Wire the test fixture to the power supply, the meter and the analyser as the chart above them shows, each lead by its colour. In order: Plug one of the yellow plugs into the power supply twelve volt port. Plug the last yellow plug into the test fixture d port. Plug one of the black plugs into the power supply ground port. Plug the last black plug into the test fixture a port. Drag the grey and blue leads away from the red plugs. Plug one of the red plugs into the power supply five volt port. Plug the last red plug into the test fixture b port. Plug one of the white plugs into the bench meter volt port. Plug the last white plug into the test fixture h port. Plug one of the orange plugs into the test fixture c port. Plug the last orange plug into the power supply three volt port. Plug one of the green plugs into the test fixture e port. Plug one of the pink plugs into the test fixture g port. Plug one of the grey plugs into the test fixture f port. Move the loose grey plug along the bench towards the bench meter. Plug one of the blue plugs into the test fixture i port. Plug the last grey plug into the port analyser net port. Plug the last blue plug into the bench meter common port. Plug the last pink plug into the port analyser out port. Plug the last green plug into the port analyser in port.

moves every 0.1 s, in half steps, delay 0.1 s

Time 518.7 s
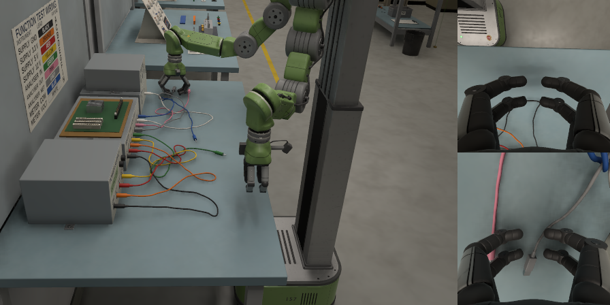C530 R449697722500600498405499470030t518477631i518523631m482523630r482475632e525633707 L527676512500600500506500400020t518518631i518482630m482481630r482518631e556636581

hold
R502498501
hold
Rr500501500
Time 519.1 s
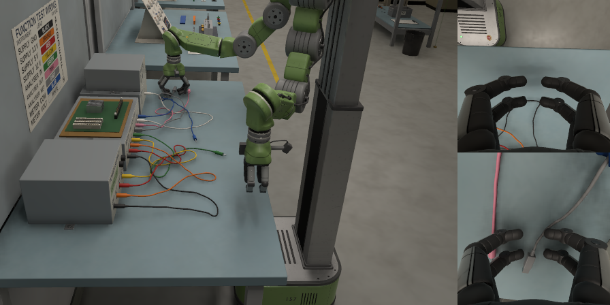C530 R449697722500600500404500471030t518477631i518523631m482523630r482476631e525633707 L527676512500600500506500400020t518518631i518482630m482481630r482518631e556636581

hold
hold
R500500500502510497500t500504500i500496500m500496500r500505500
R499500502501522494500t500505498i500492497m500492497r500508497
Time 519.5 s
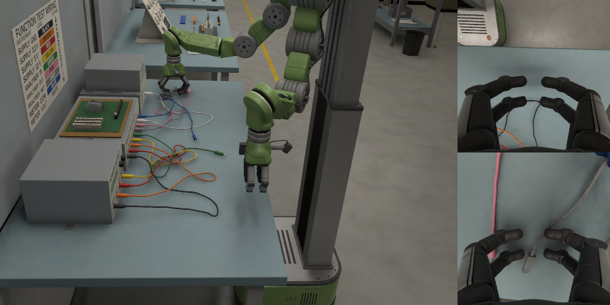C530 R449698722500600500404500472030t518477631i518523631m482523630r482477631e524633707 L527676512500600500506500400020t518518631i518482630m482481630r482518631e556636581

R497500501501530491500t500501500i500498500m500498500r500502500
R496500502501532491500t500503498i500494498m500494498r500506498
R496498502501532491500t500510495i500485492m500485493r500516492
R498500503501530491500t500499500i500499500m500499500r500501500
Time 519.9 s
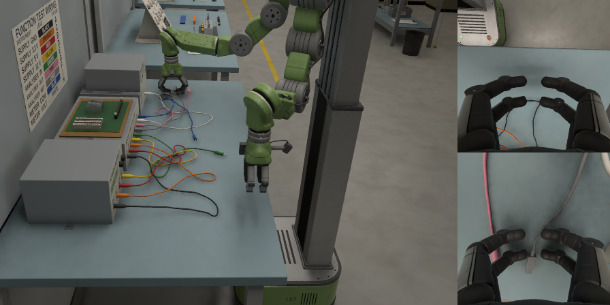C530 R448698723506600500401506492019t518482630i518517629m482517629r482484629e519631708 L527676512500600500506500400020t518518631i518482630m482481630r482518631e556636581

R501504503501518494500t500498502i500505503m500505503r500495503
R502508501r500490505
R503508499
hold
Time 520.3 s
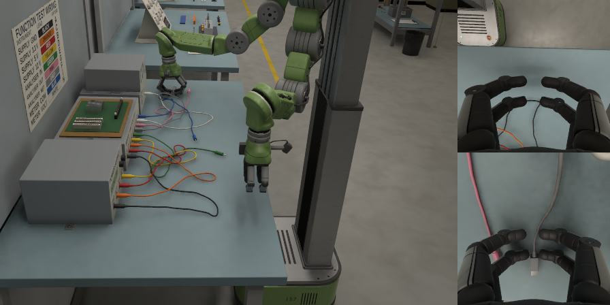C530 R448699723510599500401510503018t518482630i518516629m482516629r482484630e517630708 L527676512500600500506500400020t518518631i518482630m482481630r482518631e556636581

Ri500504502m500504502
R502504501498500499500
Rt500504500i500500502m500500502r500503500
Rt500506500i500497501m500497501r500505500
